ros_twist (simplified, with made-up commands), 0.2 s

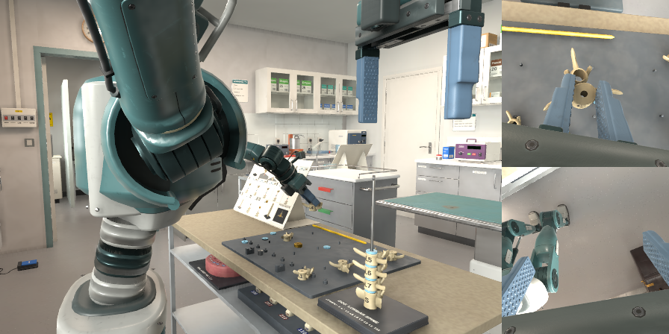R 257 -384 1255, 0 0 -100, 0 -100 0, 110. L 541 335 1007, 71 3 -71, 4 -100 0, 22. Base. Camera -1 -672 1233, 31 95 -10, 95 -31 -1

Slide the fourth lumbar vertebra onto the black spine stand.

right_twist: {linear: {x: 0.000, y: 0.000, z: 0.000}, angular: {x: 0.00, y: 0.00, z: 0.00}}
right_gripper: {position: 0.110}
left_twist: {linear: {x: -0.043, y: -0.199, z: 0.112}, angular: {x: 0.01, y: -0.01, z: -0.12}}
left_gripper: {position: 0.019}
cmd_vel: {linear: {x: 0.000, y: 0.000}, angular: {z: 0.00}}
